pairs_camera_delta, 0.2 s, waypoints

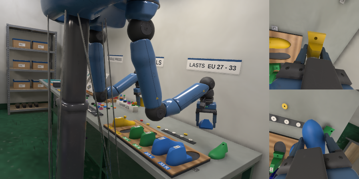R 387 189 977, 5 98 21, 92 3 -38, 73. L 51 101 1345, 9 96 26, 75 -24 61, 46. Base. Camera 436, 9 -98 -15

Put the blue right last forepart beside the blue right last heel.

R: position x=-28 y=+3 z=-35 rotation rx=+0.7 ry=+8.8 rz=-0.1 grip=-10 | L: position x=-16 y=+7 z=-50 rotation rx=+0.6 ry=+18.1 rz=+3.4 grip=-10 | base forward=+0 left=+0 turn_left=+0.0
